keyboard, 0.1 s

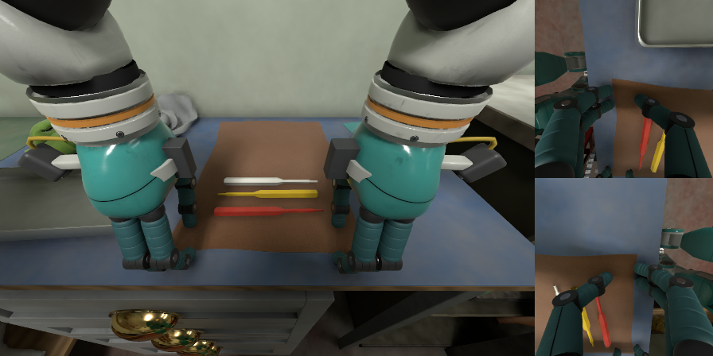R 95 210 122, 0 100 0, 0 0 -100, 31, tips 0 -25 146, 12 22 147, -12 24 147. L -104 210 124, 0 100 1, 0 -1 100, 29, tips 0 24 146, 12 -23 147, -12 -21 147. Base. Head 0 43. Camera 1049, 0 68 73, 100 0 0

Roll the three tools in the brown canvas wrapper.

R> x11 thumb 0 1 0 index 0 -3 0 middle 0 -2 0 L> x11 thumb 0 -2 0 index 0 1 0 middle 0 3 0
